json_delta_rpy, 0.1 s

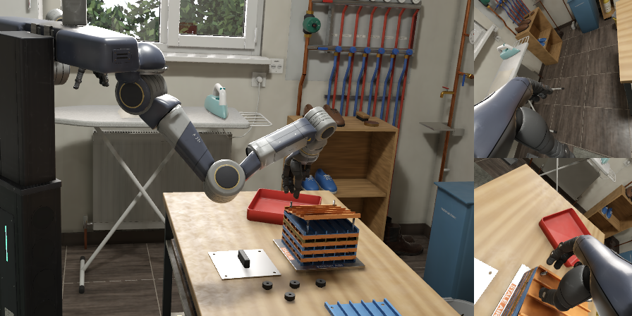R 456 -423 177, -7 -6 -100, 54 84 -9, 39, tips 15 20 125, 24 73 126, 6 74 125, -10 40 66, -21 39 59. L 336 357 363, 0 0 -100, -100 0 0, 96, tips 15 12 123, 21 -106 124, 4 -106 125, -13 -107 122, -28 -104 102. Base. Camera -905 -1400 746, 72 63 -28, 67 -74 6

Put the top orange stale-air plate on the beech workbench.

{"right": {"position": {"x": 10.3, "y": -18.0, "z": 1.2}, "rotation": {"roll": -1.4, "pitch": 0.6, "yaw": 0.0}, "grip": 0.43}}
